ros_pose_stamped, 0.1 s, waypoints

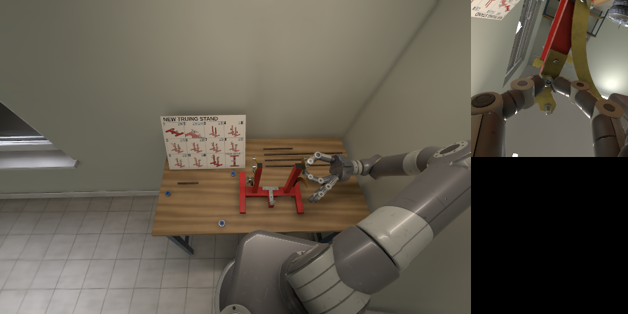R 483 -28 256, -21 98 -7, -93 -22 -31, 9, tips 0 -18 175, 30 123 159, 0 15 177, -30 125 157. Base. Camera 9 171 981, 54 12 -83, 22 -98 0
pose: {position: {x: 0.4832, y: -0.0280, z: 0.2564}, orientation: {x: -0.634, y: 0.367, z: 0.456, w: 0.506}}
gripper: {position: 0.0092}
thumb: {thumb_x: 0.0000, thumb_y: -0.0177, thumb_z: 0.1750}
index: {index_x: 0.0303, index_y: 0.1227, index_z: 0.1585}
middle: {middle_x: 0.0000, middle_y: 0.0148, middle_z: 0.1774}
ring: {ring_x: -0.0303, ring_y: 0.1248, ring_z: 0.1569}
base: {forward: 0.0000, left: 0.0000, turn_left: 0.000}

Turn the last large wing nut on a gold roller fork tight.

pose: {position: {x: 0.4834, y: -0.0272, z: 0.2555}, orientation: {x: -0.533, y: 0.504, z: 0.558, w: 0.387}}
gripper: {position: 0.0061}
thumb: {thumb_x: 0.0000, thumb_y: -0.0137, thumb_z: 0.1730}
index: {index_x: 0.0303, index_y: 0.1233, index_z: 0.1591}
middle: {middle_x: 0.0000, middle_y: 0.0148, middle_z: 0.1784}
ring: {ring_x: -0.0303, ring_y: 0.1241, ring_z: 0.1569}
